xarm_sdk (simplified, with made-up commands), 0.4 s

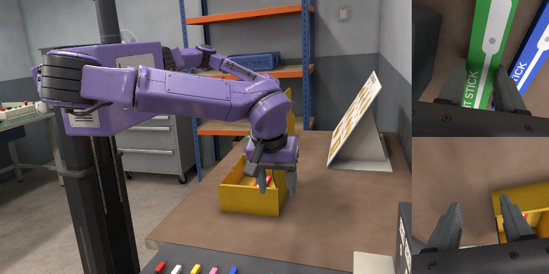R 585 -214 129, 0 37 -93, -100 0 0, 52. L 421 437 43, 0 0 -100, 6 -100 0, 37. Base. Camera 729 -882 443, -39 88 -27, 92 38 -9
right.set_servo_cartesian([584.8, -213.9, 128.7, -179.9, 21.9, -90.0])
right.set_gripper_position(467)
left.set_servo_cartesian([420.7, 437.1, 43.5, -179.9, 0.0, 3.6])
left.set_gripper_position(337)
base.move(0.0, 0.0, 0.0)

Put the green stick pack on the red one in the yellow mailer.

right.set_servo_cartesian([584.9, -214.3, 128.6, -179.9, 21.9, -90.0])
left.set_servo_cartesian([433.4, 350.9, 99.5, -179.9, 0.0, 21.6])
left.set_gripper_position(318)
